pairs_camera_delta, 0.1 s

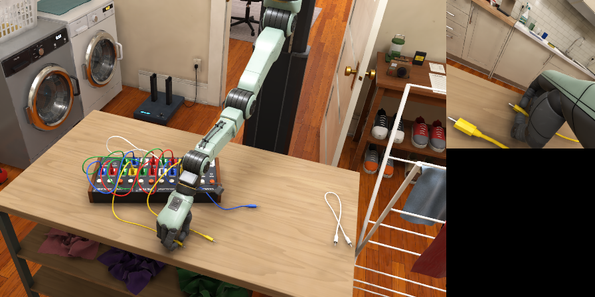R -144 300 1237, -5 88 48, -52 38 -76, 5, tips 22 38 128, 24 72 131, 8 52 89, -14 48 80. Base. Camera 993, 6 -79 -60

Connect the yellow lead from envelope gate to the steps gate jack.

position x=+0 y=+2 z=+2 grip=-4 thumb thumb_x=+0 thumb_y=+1 thumb_z=+0 index index_x=+0 index_y=-5 index_z=-1 middle middle_x=+0 middle_y=+0 middle_z=-1 ring ring_x=+0 ring_y=+0 ring_z=+0
